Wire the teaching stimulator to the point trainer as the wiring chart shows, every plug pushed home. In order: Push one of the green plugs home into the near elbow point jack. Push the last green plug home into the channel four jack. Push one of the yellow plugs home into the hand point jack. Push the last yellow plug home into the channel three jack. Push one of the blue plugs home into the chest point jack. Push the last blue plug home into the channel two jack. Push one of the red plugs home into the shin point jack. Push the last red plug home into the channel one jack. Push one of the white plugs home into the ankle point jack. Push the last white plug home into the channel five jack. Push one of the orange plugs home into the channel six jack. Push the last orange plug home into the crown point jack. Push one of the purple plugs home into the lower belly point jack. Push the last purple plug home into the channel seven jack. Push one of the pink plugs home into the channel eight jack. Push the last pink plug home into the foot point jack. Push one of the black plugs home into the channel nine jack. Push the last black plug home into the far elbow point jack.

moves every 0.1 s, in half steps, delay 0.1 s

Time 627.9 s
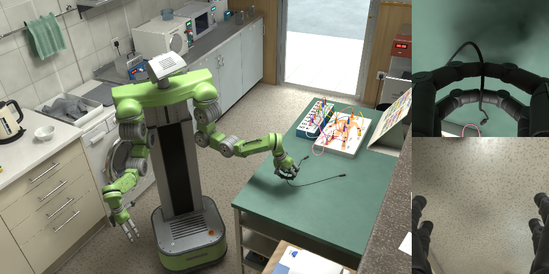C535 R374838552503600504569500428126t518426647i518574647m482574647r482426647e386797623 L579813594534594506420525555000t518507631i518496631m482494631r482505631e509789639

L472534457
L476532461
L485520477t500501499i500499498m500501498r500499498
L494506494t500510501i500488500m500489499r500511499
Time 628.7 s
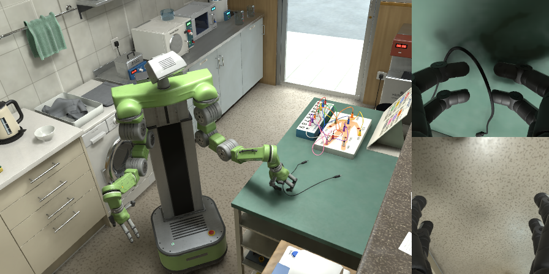C535 R374838552503600504569500428126t518426647i518574647m482574647r482426647e386797623 L574820586535594505421526555031t518524632i518477630m482477630r482523631e507792637

hold
Lt500500499
hold
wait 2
L498498504t500502500i500498500m500497500r500503500
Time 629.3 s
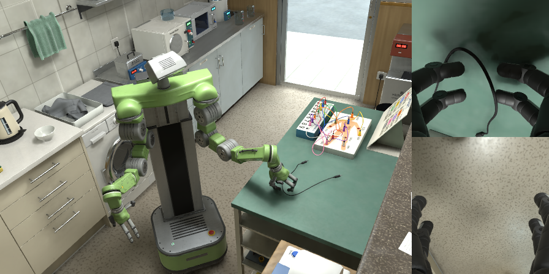C535 R374838552503600504569500428126t518426647i518574647m482574647r482426647e386797623 L574820586535594505421526555034t518525631i518475631m482475631r482525631e507792637

L496496504t500506500i500494500m500493500r500507500
L494496504i500494500r500506500
L494496506
L494498506
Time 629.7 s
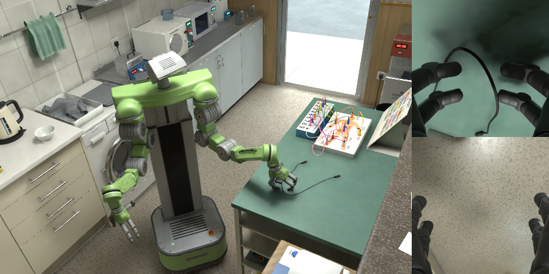C535 R374838552503600504569500428126t518426647i518574647m482574647r482426647e386797623 L573819587535594505421526555044t518530631i518470631m482469631r482531631e506792637

L494496504
L496492504
L496490504
L496490504
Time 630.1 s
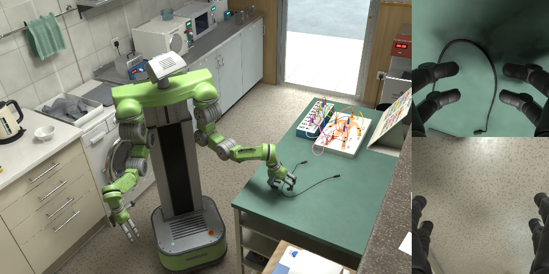C535 R374838552503600504569500428126t518426647i518574647m482574647r482426647e386797623 L572818587535594505421526555046t518531631i518469631m482468631r482531631e505791638

L498488504
L498488504
L498486504
Re500498500 L498476506e506498494
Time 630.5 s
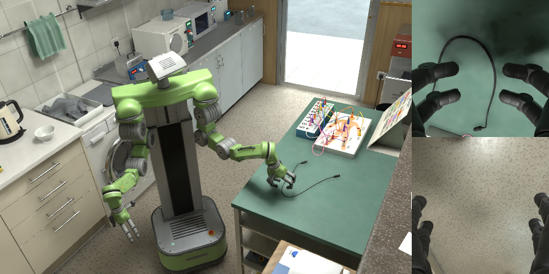C535 R374838552503600504569500428126t518426647i518574647m482574647r482426647e386797623 L571816588535594505421526555046t518531631i518469631m482468631r482531631e505790638

L500464508e508494492
L505462512e510488495
L511462517e510484499
L513468521e510486500
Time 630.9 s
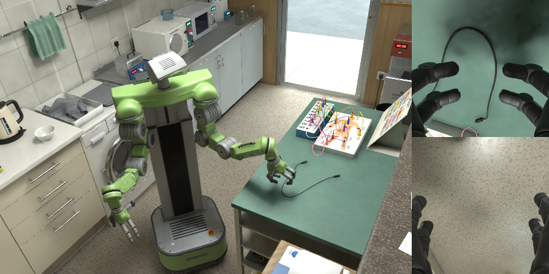C535 R374838552503600504570500428126t518426647i518574647m482574647r482426647e386797623 L572809590535594505421526555046t518531631i518469631m482468631r482531631e507788637

L515472521e510490500
L509484514
L502494506
hold
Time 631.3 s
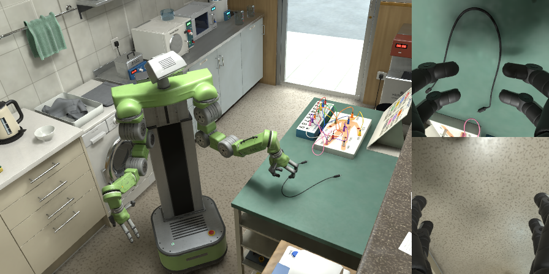C535 R374838552503600504569500428126t518426647i518574647m482574647r482426647e386797623 L575804593535594505421526555046t518531631i518469631m482468631r482531631e509786637

hold
L519498525510512499500t500499500i500503500m500503500r500497500
L537496552518522497500t500493500i500508500m500508500r500492500
L550500573520524499500t500490500i500512500m500512500r500488500
L558504583518522499500t500494500i500505500m500507500r500495500
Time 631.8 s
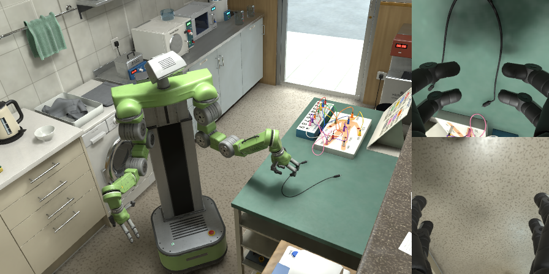C535 R374838552503600504569500428126t518426647i518574647m482574647r482426647e386797623 L582804603536593511429520567034t518525631i518475631m482475631r482525631e512788639

L562506587516518499500i500505500m500505500r500495500e523518521
L562506587516516499500t500499500i500503500m500503500r500497500e519508525
L560510589518518499500e519508525
L558512585518520499500t500497500
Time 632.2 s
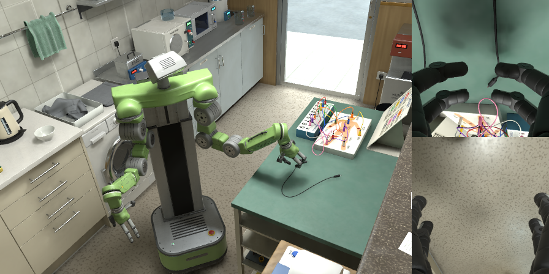C535 R374838552503600504569500428126t518426647i518574647m482574647r482426647e386797623 L595805619538591516438513577026t518522631i518480631m482480631r482520631e517791644

L552516573520522499500t500499499i500503499m500503499r500497499
L541518556520522499500t500497499i500506498m500506498r500494498
L520512531514514499500t500500499i500501500m500501500r500499500
L503502510t500499501i500498501m500498501r500502501
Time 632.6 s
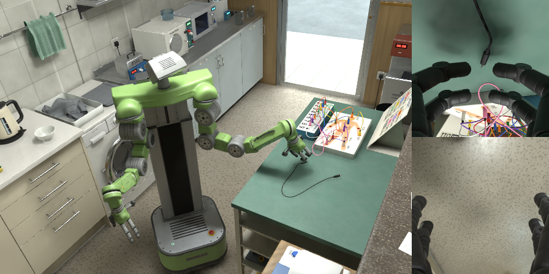C535 R374838552503600504569500428126t518426647i518574647m482574647r482426647e386797623 L605809634540589522451501587020t518520630i518484630m482484630r482516630e521795647

Lt500499501
L498498500
L500502502
L510514506502504492500
